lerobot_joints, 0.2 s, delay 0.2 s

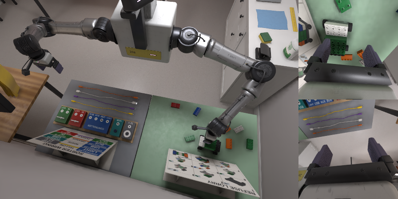R joints -1 87 29 126 104 -114 39, 315 -449 435, 0 0 -100, 0 -100 0, 94. L joints 72 77 -102 107 77 -64 -65, 402 462 113, 0 0 -100, -99 14 0, 84. Torso joints 377. Camera 689 230 1110, -40 -16 -90, -23 97 -7
{"right_j1.pos": -1.2, "right_j2.pos": 86.6, "right_j3.pos": 29.1, "right_j4.pos": 126.4, "right_j5.pos": 104.5, "right_j6.pos": -114.3, "right_j7.pos": 38.6, "right_grip.pos": 100, "left_j1.pos": 72.3, "left_j2.pos": 77.5, "left_j3.pos": -101.6, "left_j4.pos": 107.0, "left_j5.pos": 76.8, "left_j6.pos": -63.9, "left_j7.pos": -65.0, "left_grip.pos": 90, "t1.pos": 377.4}

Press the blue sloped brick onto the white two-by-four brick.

{"right_j1.pos": -1.3, "right_j2.pos": 86.6, "right_j3.pos": 29.1, "right_j4.pos": 126.4, "right_j5.pos": 104.5, "right_j6.pos": -114.2, "right_j7.pos": 38.6, "right_grip.pos": 100, "left_j1.pos": 66.2, "left_j2.pos": 85.1, "left_j3.pos": -104.1, "left_j4.pos": 123.2, "left_j5.pos": 65.5, "left_j6.pos": -60.4, "left_j7.pos": -60.0, "left_grip.pos": 90, "t1.pos": 377.4}
